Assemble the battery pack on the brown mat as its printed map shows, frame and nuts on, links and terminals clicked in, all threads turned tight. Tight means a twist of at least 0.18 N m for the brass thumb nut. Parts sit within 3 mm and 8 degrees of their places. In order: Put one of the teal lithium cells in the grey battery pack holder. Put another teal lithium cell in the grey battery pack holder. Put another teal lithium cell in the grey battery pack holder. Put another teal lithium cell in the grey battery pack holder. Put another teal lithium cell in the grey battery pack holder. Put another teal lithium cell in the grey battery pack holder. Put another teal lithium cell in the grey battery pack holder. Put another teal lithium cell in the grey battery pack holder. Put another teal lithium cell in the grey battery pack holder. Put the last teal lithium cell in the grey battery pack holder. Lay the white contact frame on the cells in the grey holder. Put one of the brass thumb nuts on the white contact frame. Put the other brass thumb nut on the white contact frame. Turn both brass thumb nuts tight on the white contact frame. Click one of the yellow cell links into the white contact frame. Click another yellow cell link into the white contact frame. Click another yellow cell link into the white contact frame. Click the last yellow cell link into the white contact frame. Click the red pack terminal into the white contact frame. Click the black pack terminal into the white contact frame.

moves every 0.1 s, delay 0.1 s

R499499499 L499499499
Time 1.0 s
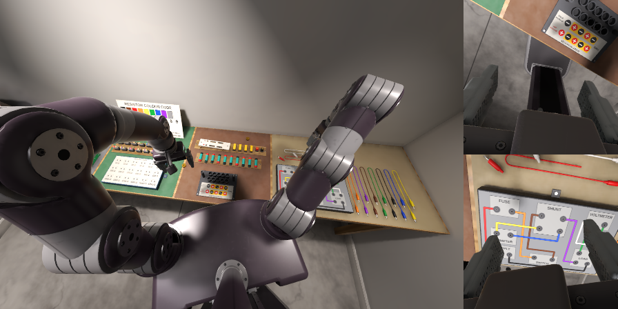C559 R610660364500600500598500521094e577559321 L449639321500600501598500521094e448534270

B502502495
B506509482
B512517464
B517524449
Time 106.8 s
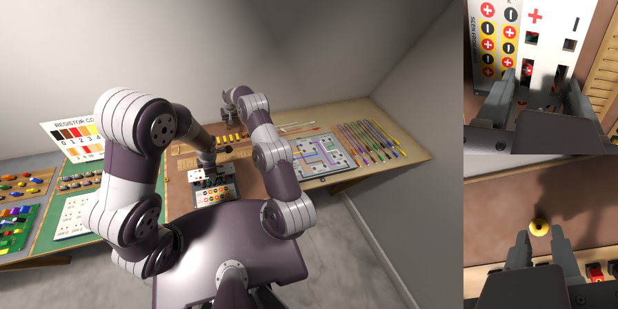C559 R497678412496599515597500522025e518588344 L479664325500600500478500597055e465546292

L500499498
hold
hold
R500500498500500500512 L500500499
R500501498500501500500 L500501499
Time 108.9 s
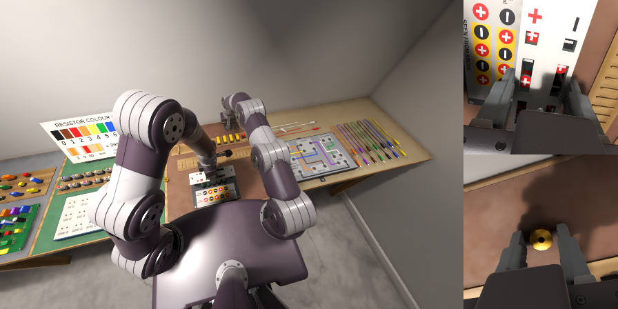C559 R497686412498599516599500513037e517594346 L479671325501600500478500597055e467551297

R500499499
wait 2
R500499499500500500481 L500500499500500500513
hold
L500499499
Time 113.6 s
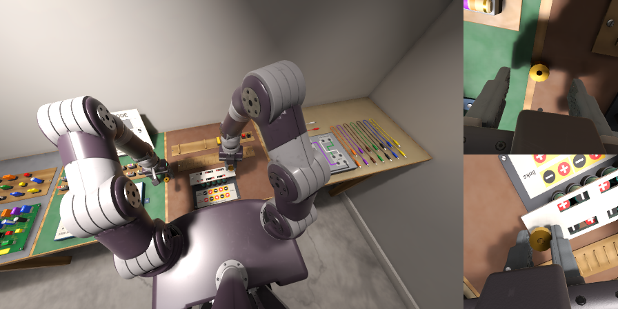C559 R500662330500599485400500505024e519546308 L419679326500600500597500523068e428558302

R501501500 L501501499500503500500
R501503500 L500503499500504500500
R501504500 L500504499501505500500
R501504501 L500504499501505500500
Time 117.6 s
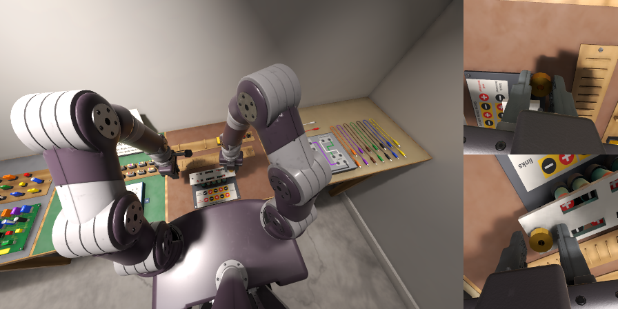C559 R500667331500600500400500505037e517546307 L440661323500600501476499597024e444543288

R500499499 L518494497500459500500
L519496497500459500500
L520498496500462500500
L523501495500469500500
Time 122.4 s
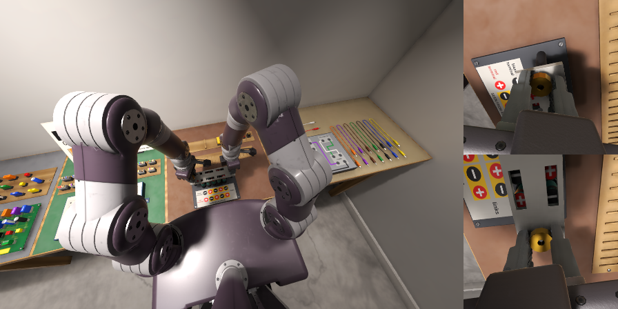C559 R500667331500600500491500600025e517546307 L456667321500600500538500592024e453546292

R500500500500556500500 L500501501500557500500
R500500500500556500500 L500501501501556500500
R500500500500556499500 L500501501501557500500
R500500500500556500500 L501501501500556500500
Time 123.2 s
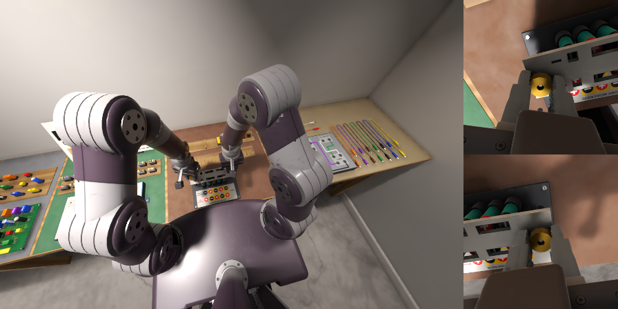C559 R500667331500600499600500505025e517547307 L456667321500600500591500458024e453546292

R500499501501556499500 L502501501500557499500
R501500501500556500500 L502501501500557499500
R501500501500556500500 L502501501501556500500
R501500501500556500500 L502501501501556500500
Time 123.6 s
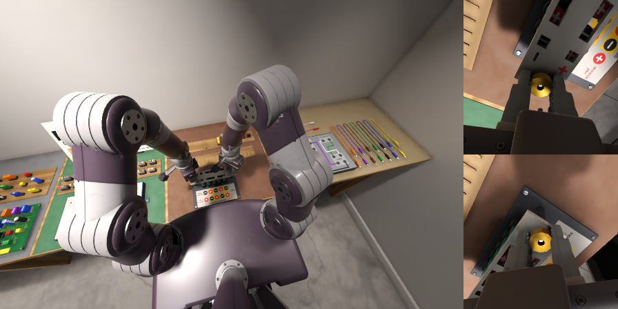C559 R500667331500600499573500432025e517547307 L456667321500600500533500405024e453546292

R501499500501557499500 L502501501500557499500
R501499500501556499500 L502501500500557499500
R501499500500556500500 L502501500500557499500
R501499500500554500500 L502501500500554500500
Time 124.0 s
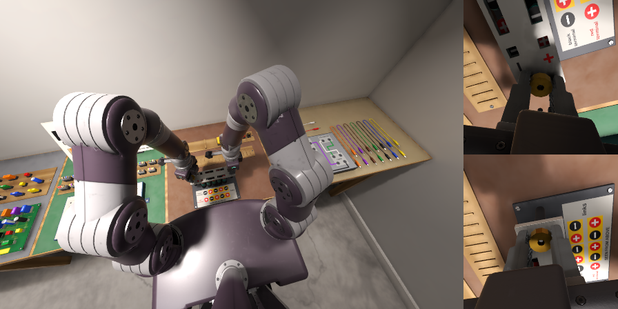C559 R500667331500600500501500400025e517547307 L456667321500600500454500411024e453546291

R501499500501544500500 L502501500501544500500
R501499500501531500500 L502501500501532499500
R501499500500517500500 L502501500500517499500
L502501500500506500500
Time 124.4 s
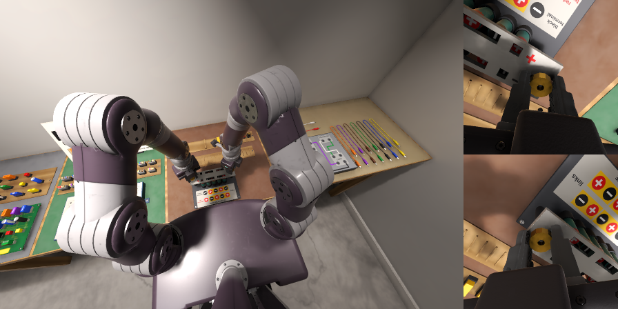C559 R500667331500600500447500415025e517547307 L456667321500600500414500450024e453547291

hold
hold
hold
L501499500
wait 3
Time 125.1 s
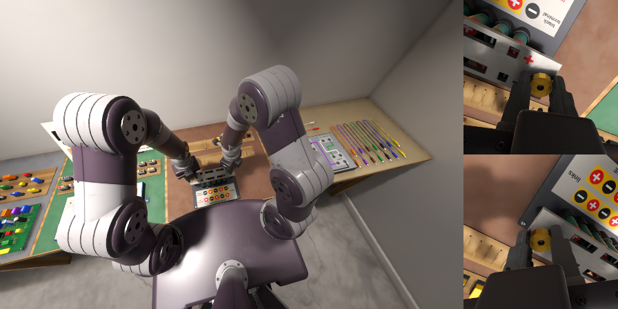C559 R500667331500600500446500416025e517547307 L456667321500600500413500451024e453547291

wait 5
R501499499500500500510 L501499499500500500510
R501499499500500500508 L501499499500500500508
hold
R501500499 L500500499
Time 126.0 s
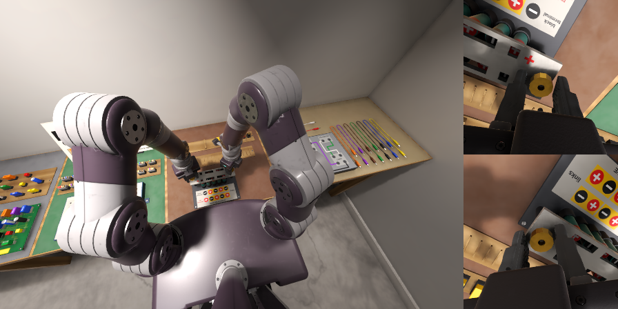C559 R500667331500600500446499416033e517547306 L456667321500600500413500451032e453546291

R500500499500496500500 L500500499500497500500
R500500499500485500500 L501500499500486500500
R500499499500472500500 L501500499500472500500
R501499499500456500500 L501500499500456500500
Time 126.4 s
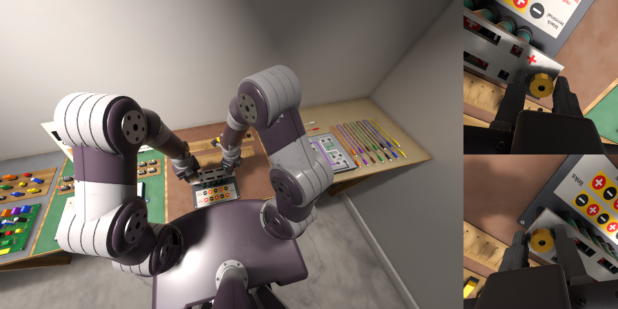C559 R500667331500600499464499407033e517547306 L456667321500600500424500435032e453547291

R500499499500445500500 L500500499500445500500
R500499499500440501500 L500500499500440500500
R500499499500439501500 L500499499500439501500
R501499499500440500500 L501499499500439501500
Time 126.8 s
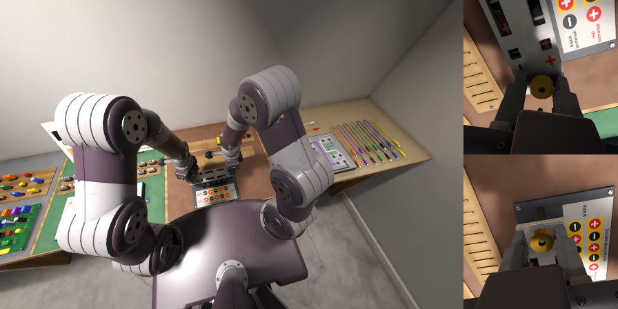C559 R500667331500600500544500410033e517547306 L456667321500600500496500400032e453547291

R500499499500439500500 L501499499500439500500
R500500499500439501500 L500499499500440500500
R500500499500439501500 L500499499500439500500
R500499499500440500500 L500500499500439501500
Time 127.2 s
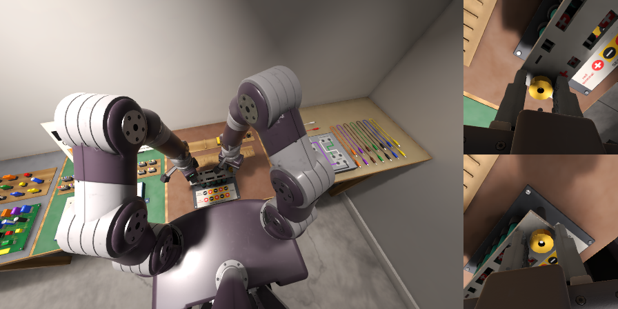C559 R500667331500600500597500476033e517547306 L456667321500600500574500433032e453547291

R500499499500440500500 L500500499500439500500
R501499499500439500500 L500499499500439500500
R501499499500439500500 L501499499500439500500
R500499499500439500500 L501499499500439500500
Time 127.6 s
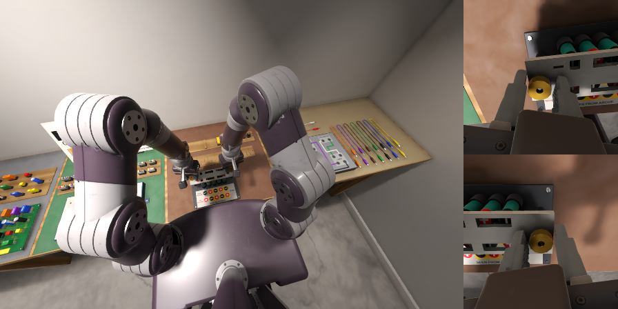C559 R500667331500600500581500559033e517547306 L456667321500600500599500514032e453547291

R500500499500439500500 L500499499500439500500
R500500499500440500500 L500499499500440501500
R500499499500440500500 L500500499500440501500
R501499499500439500500 L501500499500439500500
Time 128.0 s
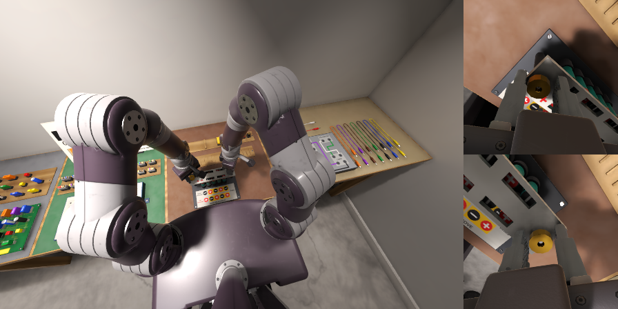C559 R500667331500600500507500600033e517547306 L456667321500600500553500585032e453547291

R501499499500439500500 L500499499501440500500
R500499499500439500500 L500499499501440500500
R500499499500440501500 L500499499500439500500
R500499499500439501500 L501499499500438500500
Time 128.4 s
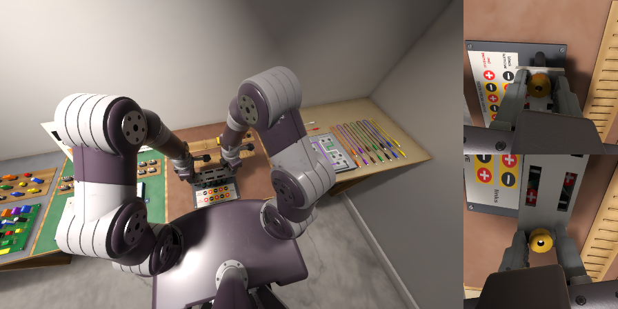C559 R500667331500600500428500570033e517547306 L456667321500600500470500595032e453547291

R501499499500443500500 L501499499500443501500
R500499500500454500500 L500499499500454501500
R500500499500468500500 L500499499500468500500
R500500499500483500500 L500499499500483500500
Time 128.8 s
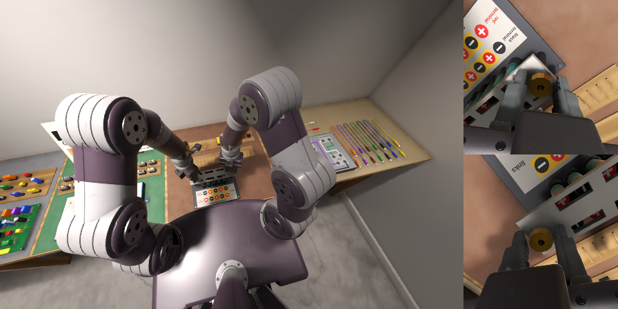C559 R500667331500600500401500510033e517547306 L456667321500600500417500556032e453547291

hold
hold
R501499499500500500489 L501500499501501500489
hold
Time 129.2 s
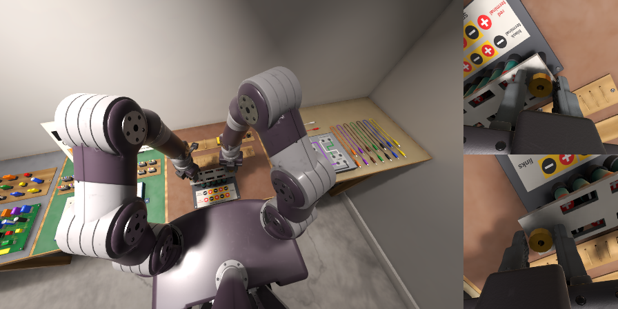C559 R500667331500600500400500505033e517547306 L456667321500600500414500551027e453547291

L500499499500500500500
hold
R500499499
L500499499500500500496
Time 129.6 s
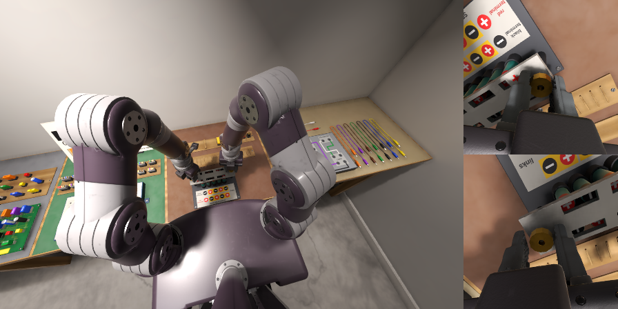C559 R500667331500600500400500505025e517547306 L456667321500600500414500551025e453547291

R500499499500501500500
R500499499500508500500 L500499499500508500500
R500499499500519500496 L500499499500519500500
R500499499501534500500 L500499499500534500500
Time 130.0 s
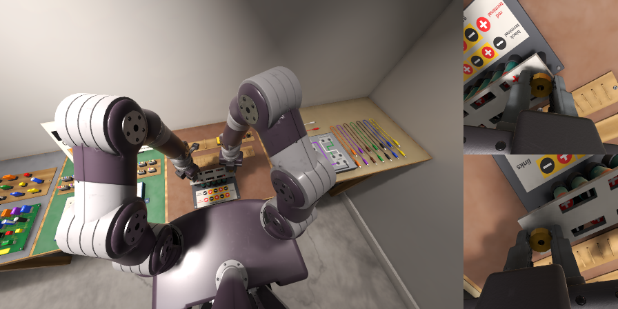C559 R500667331500600500401500517025e517547306 L456667321500600500421500562024e453547291

R500499499501547500500 L500499499500547500500
R500499499500554500500 L500499499500554500500
R500499499500556500500 L500499499500556499500
R500499499500557500500 L500499500500557499500
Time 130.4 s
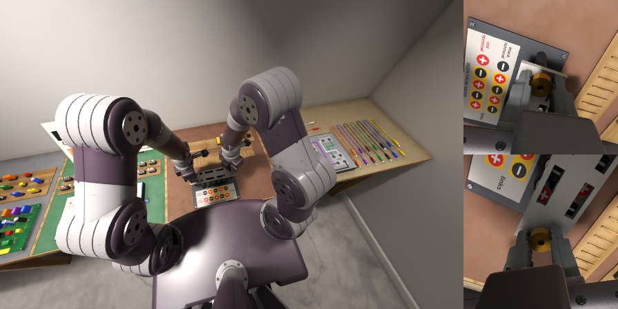C559 R500667331500600500438500578025e517547306 L456667321500600500482500598025e453547291

R500499499500556500500 L499499500500556500500
R500499499500556500500 L499499500500556500500
R499499500500556499500 L499499501500556500500
R499499500500557499500 L500499501500557500500
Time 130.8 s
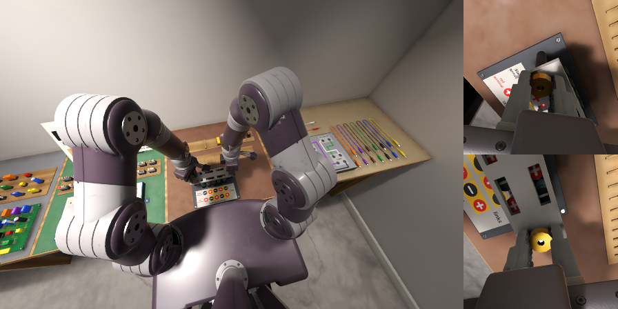C559 R500667331500600500513500599025e517547306 L456667320500600500559500581024e453547291

R499499500500556500500 L500499501500556500500
R499499500500556501500 L500499502500556500500
R499499500501556500500 L500499502501556500500
R500499501501556500500 L501499502501556499500
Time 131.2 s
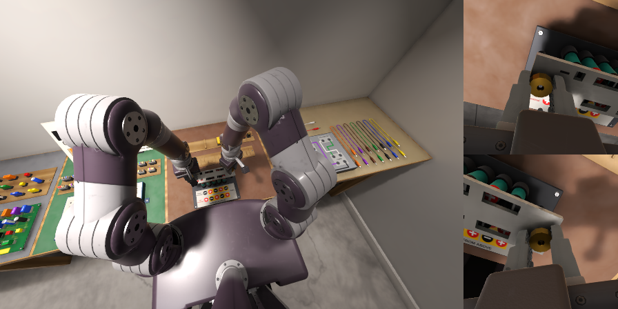C559 R500667331500600500581500559025e517547306 L456667320500600500599500514025e453547291

R500499501500556500500 L501499502501556499500
R500499501500557500500 L501499502500556500500
R500499501501557500500 L502499502500556500500
R500499501501556500500 L502499502501556499500
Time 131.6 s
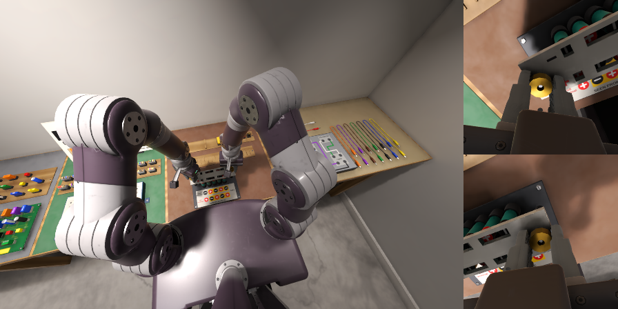C559 R500667331500600499598500482025e518547306 L456667320499600499579500439025e453547291

R500499501501555500500e498498502 L502499502501556499500e499500498
R501499501501556500500 L502499502501556499500
R501499501501557500500 L503499501500557500500
R501499501501556500500 L503499501500557500500
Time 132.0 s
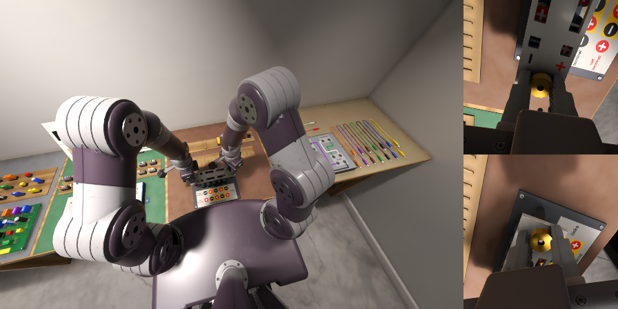C559 R500668331500600500556500417025e517547307 L456668321500600500510500401025e453548291

R501499500501556500500 L503499501500556499500
R501499500500556500500 L503499500500556499500
R501499500500556500500 L503499500500555499500
R501499500501548500500 L503499500500548499500
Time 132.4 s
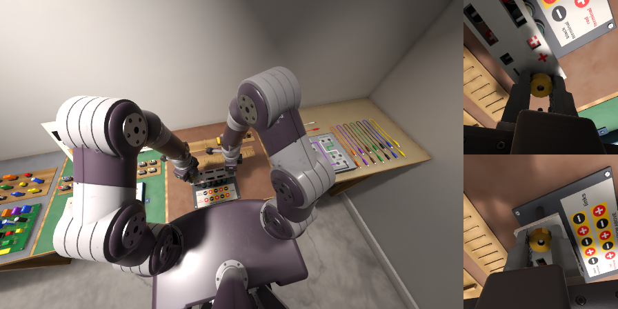C559 R500668331500600500479499402025e517547306 L456668321500600500436500423025e453548291

R501499500501537499500 L503499499500537499500
R501499500500523500500 L502499499501523499500
R501499500500509500500
L502499499500502500500
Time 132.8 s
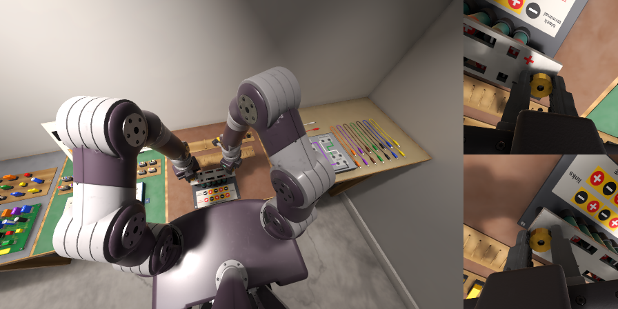C559 R500668331500600500446500416025e517547307 L456668321500600501413500451025e453548291

hold
hold
L501499499500500500500
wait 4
R501499499501500500510 L501499499500500500510
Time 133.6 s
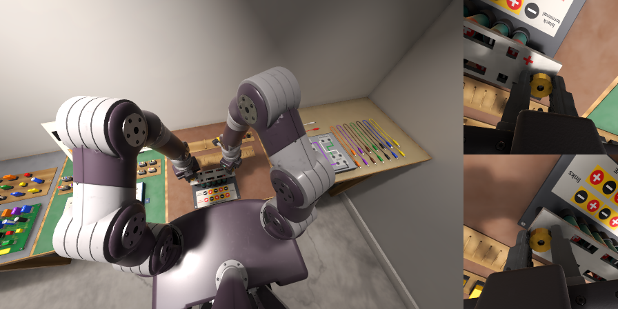C559 R500668331500600500446500416025e517547307 L456668321500600500412500452024e453548291

R501499499501500500508 L501499499500500500508
hold
hold
R501500499500493500500 L500499499500492500500
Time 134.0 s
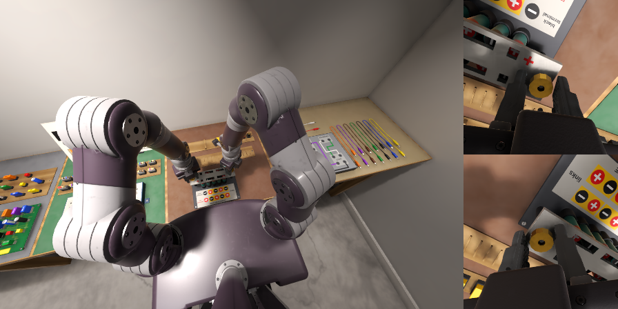C559 R500668331500600500446500416033e517547306 L456668321500600500412500452032e453548291

R500499499500482500500 L501499499500481500500
R500499499500467500500 L501499499500466500500
R500499499500452500500 L501500499500452500500
R501500499500443500500 L500500499500443500500
